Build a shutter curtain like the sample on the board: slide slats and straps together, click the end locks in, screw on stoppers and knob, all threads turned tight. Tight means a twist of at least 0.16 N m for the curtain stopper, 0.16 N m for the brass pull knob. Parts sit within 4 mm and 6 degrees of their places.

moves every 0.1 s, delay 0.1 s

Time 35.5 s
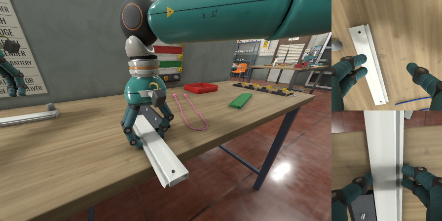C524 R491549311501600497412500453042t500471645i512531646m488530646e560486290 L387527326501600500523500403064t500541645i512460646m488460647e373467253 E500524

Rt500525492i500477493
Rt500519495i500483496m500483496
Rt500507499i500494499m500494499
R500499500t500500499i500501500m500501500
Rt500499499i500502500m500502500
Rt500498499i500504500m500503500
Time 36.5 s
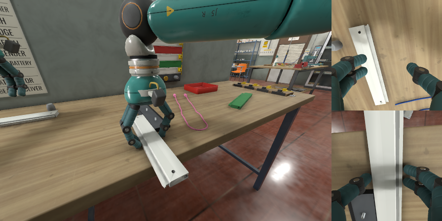C524 R491549311501600497412500453057t500462645i512537646m488537646e560486290 L387527326501600500523500403064t500541645i512460646m488460647e373467253 E500524

hold
R501500498
R505499491501500501500
R511499481503500501500
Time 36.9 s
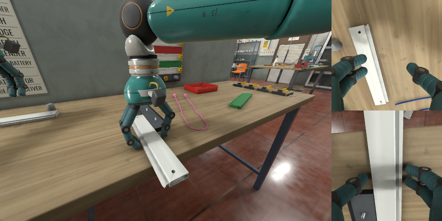C524 R492549309501600498412500453059t500461645i512538646m488537646e562486290 L387527326501600500523500403064t500541645i512460646m488460647e373467253 E500524

R517499470
R521499462
R523500457
R524500456500500500500
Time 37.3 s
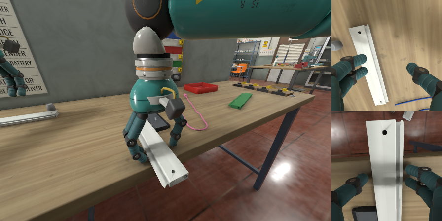C524 R499548296500600500412500453059t500461645i512538646m488537646e573487288 L387527326501600500523500403064t500541645i512460646m488460647e373467253 E500524

R523500458
R522500463
R521501475
R520501489
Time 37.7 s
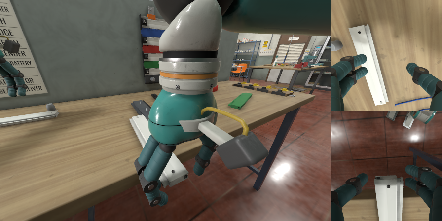C524 R510548278500600501412500453059t500461645i512538646m488537646e583488286 L387527326501600500523500403064t500541645i512460646m488460647e373467253 E500524

R521501502
R521501512
R512501517
R501500518e501494501
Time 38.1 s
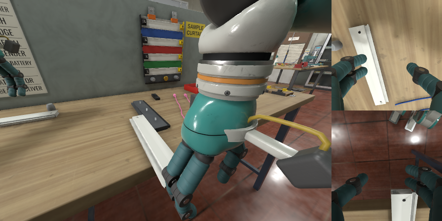C524 R518549282500600500412500453060t500461645i512538646m488537646e591487283 L387527326501600500523500403064t500541645i512460646m488460647e373467253 E500524

R493500519
R489499520
R487499523
R486499526
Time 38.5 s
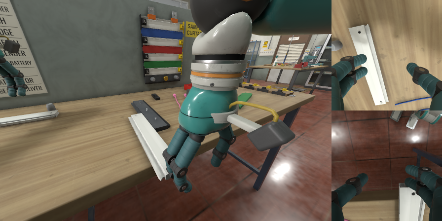C524 R514549291500600500412500453060t500461645i512538646m488537646e587486285 L387527326501600500523500403064t500541645i512460646m488460647e373467253 E500524

R485499528
R484500528
R484500528
R485499528m500501501
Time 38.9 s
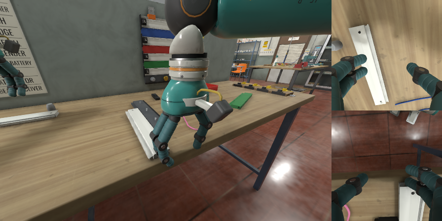C524 R508549301500600500412500453060t500461645i512538646m488537646e579485288 L387527326501600500523500403064t500541645i512460646m488460647e373467253 E500524

R485499527
R486500526
R488500521500500500500
R491500516
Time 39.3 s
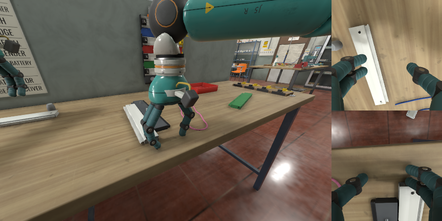C524 R502548313500600500412500453060t500461645i512538646m488538647e570485289 L387527326501600500523500403064t500541645i512460646m488460647e373467253 E500524

R494501511
R496500509
R497500505m500500499
hold
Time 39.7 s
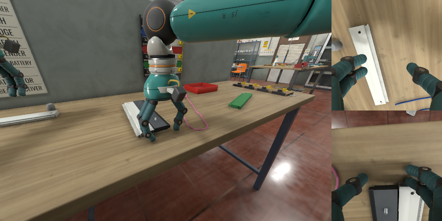C524 R499548318500600500412500453060t500461645i512538646m488538647e566485290 L387527326501600500523500403064t500541645i512460646m488460647e373467253 E500524

hold
hold
R503489497
R507480494500501500500t500498500i500502500m500502500
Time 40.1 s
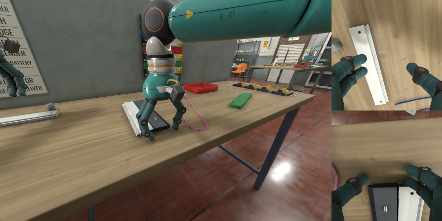C524 R499547318500600500412500453060t500461645i512538646m488538646e567484290 L387527326501600500523500403064t500541645i512460646m488460647e373467253 E500524

R516478496500504501500
R527481499500509501500
R540485503499514500500
R549490505499518500500
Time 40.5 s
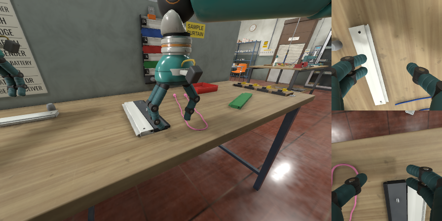C524 R511538317500600500407500464063t500459645i512539646m488540646e579480288 L387527326501600500523500403064t500541645i512460646m488460647e373467253 E500524

R553494506500519500500
R555497506500519500500
R555499506499520500500
R555499506499520500500
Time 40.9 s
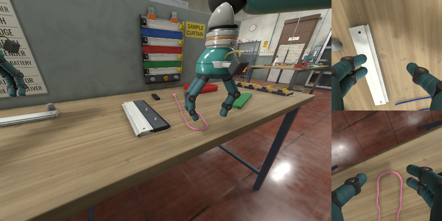C524 R538536320499600500400499498063t500459645i512539646m488540646e598478281 L387527326501600500523500403064t500541645i512460646m488460647e373467253 E500524

R554498506500519500500
R554499506500519499500e532491478
R554499506500520499500
R554499506500520500500
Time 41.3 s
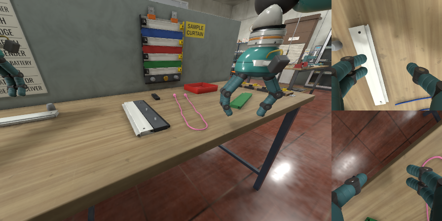C524 R559535322500600500403500524063t500459645i512539646m488540646e612475271 L387527326501600500523500403064t500541645i512460646m488460647e373467253 E500524

R554499506500519500500
R555499506500519500500
R555498506500520500500
R554499506500520500500
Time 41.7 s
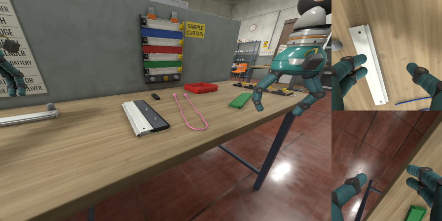C524 R586535325499600500416499555063t500459645i512539646m488540646e622472262 L387527326501600500523500403064t500541645i512460646m488460647e373467253 E500524

R554499506500519500500
R554499506500519500500
R552499505499519500500
R548499505500517500500
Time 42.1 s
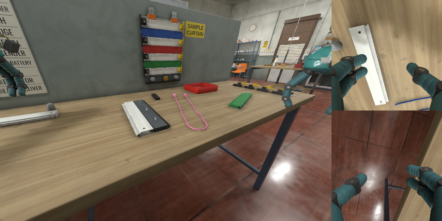C524 R607534328499600500433499574063t500459645i512539646m488540646e626471256 L387527326501600500523500403064t500541645i512460646m488460647e373467253 E500524

R536499504500513499500
R523499502500509499500
R511500501
hold
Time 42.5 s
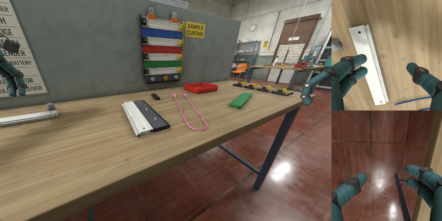C524 R618534329499600500445499583063t500459645i512539646m488540646e627471255 L387527326501600500523500403064t500541645i512460646m488460647e373467253 E500524

hold
hold
B503498503
B513494512
B528488525
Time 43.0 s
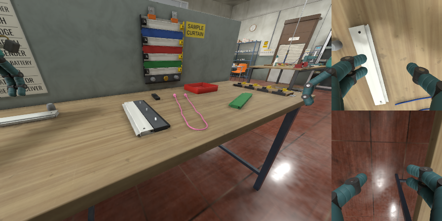C524 R619534329500600501444499583063t500459645i512539646m488540646e627471258 L387527326501600500523500403064t500541645i512460646m488460647e374467254 E500524

B541483537
B549480544
B551478546
B549479545
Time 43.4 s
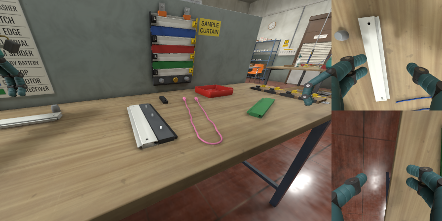C524 R618534329500600500444500583063t500459645i512539646m488540646e627471260 L387527326501600500523500403064t500541645i512460646m488460647e373467253 E500524

B543482540
B533486531
B519492518
hold
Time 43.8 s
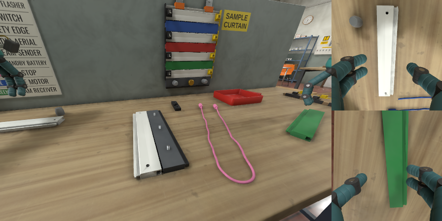C524 R618534329499600500444500583063t500459645i512539646m488540646e626471255 L387527326501600499523499403064t500541645i512460646m488460647e373467252 E500524

hold
hold
hold
hold
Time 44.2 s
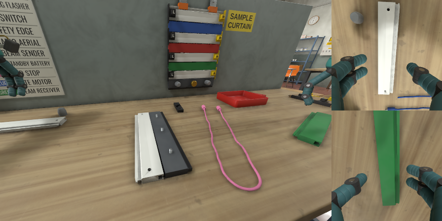C524 R618534329500600501444499583063t500459645i512539646m488540646e627471256 L387527326501600500523500403064t500541645i512460646m488460647e373467253 E500524

hold
hold
R498508499
R496518500
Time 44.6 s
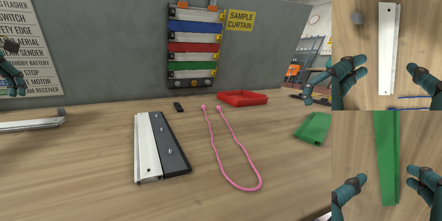C524 R618535329500600501444499583063t500459645i512539646m488540646e627472255 L387527326501600500523500403064t500541645i512460646m488460647e373467253 E500524

R495522501
R495521501500499499500
R497519500
R498515500
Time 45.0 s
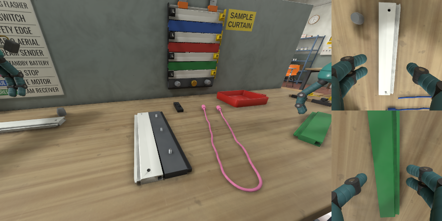C524 R616544329500600500443500582063t500459645i512539646m488540646e626476256 L387527326501600500523500403064t500541645i512460646m488460647e373467253 E500524

R500513500
R500512500
hold
R500502500
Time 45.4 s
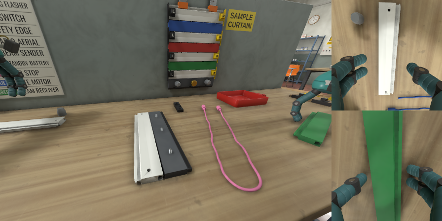C524 R616549329500600500443500582063t500459645i512539646m488540646e626478257 L387527326501600500523500403064t500541645i512460646m488460647e373467253 E500524

Rm500501501
Ri500501501
hold
R500501500
Rt500504500i500496500m500496500
R500501500t500505500i500495500m500495500
hold
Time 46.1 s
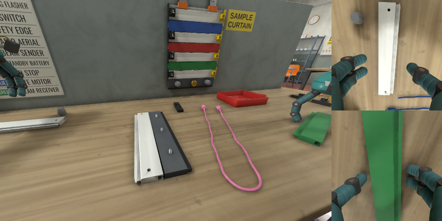C524 R616548329500600501443500582059t500462645i512538647m488538647e626477257 L387527326501600500523500403064t500541645i512460646m488460647e373467253 E500524

Rt500505500i500495500m500495500
Rt500505500i500495500m500495500
Ri500495500m500495500 L500500500
Rt500504500i500495500m500495500
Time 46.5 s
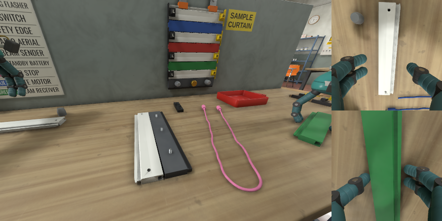C524 R616548329500600501443500582051t500466645i512534647m488534647e626477257 L387527326501600500523500403064t500541645i512460646m488460647e373467253 E500524

Rt500504500i500495500m500495500
Rt500504500i500495500m500495500
Rt500500501i500499500m500499500
Rt500510498i500492498m500493498
Rt500520494i500485496m500485496
Rt500528490i500479494m500479494
hold
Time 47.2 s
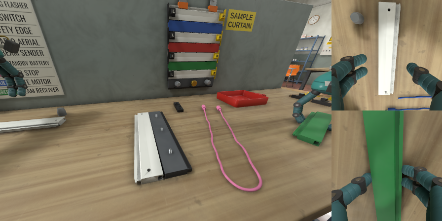C524 R616549329500600500443500582042t500471645i512530646m488530646e626477257 L387527326501600500523500403064t500541645i512460646m488460647e373467253 E500524

Ri500478494m500478494
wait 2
R500490499
R500481499500499500500
R495478499500493500500
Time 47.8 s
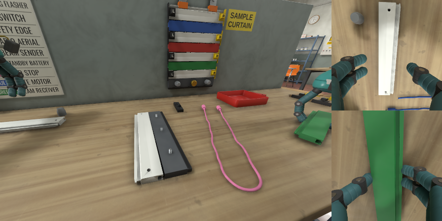C524 R616543329500600500442500581042t500471645i512530646m488530646e626476256 L387527326501600500523500403064t500541645i512460646m488460647e373467253 E500524

R489482497500485500500
R480488494500471500500
R473494492500459500500
R469496491500454500500
